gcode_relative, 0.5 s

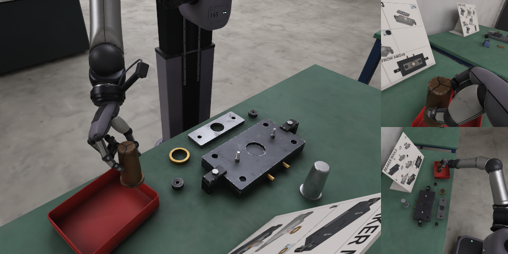R 556 -518 140, 58 28 -76, 42 -91 -1, 20, tips 12 16 104, 12 59 105, 6 38 53, -9 36 47. Base. Camera 923 -602 515, -66 40 -64, 52 86 1

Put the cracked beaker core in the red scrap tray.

G91 G1 X-3.0 Y-41.9 Z-21.0 A-0.3 B-0.2 C-10.4 S4.8
